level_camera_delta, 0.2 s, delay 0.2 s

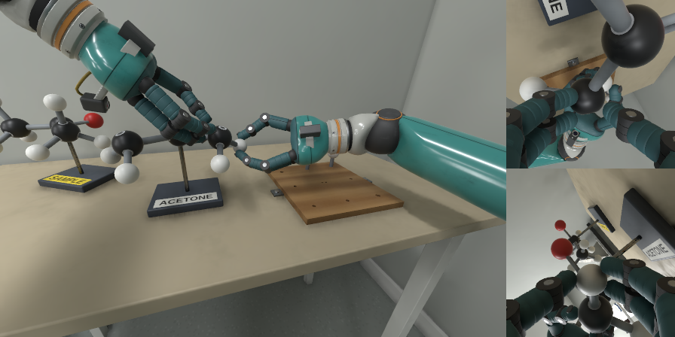R -15 107 350, -97 15 18, 2 80 -59, 21, tips 0 -20 146, 12 16 147, -12 19 147. L -79 54 299, 63 67 40, -14 -41 90, 21, tips 0 19 145, 12 -19 147, -12 -19 147. Base. Head 2 24. Camera 1031, 0 40 92, 100 0 0

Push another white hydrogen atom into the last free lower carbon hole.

R501501503500501500504t500497500i500506500m500504499 L500500501500500500499t500500500i500500500m500500500 B500500500
